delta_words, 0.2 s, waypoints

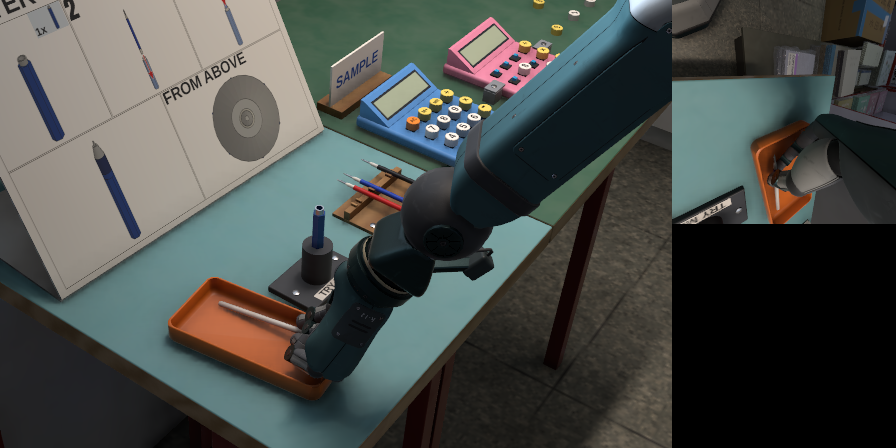R 4 714 707, -43 60 68, -33 59 -74, 0, tips 15 37 125, 16 55 126, 6 45 64. Camera 735, 3 63 78, 100 -5 0

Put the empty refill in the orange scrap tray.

R right 0 open 4t500496500i499506500m500500500
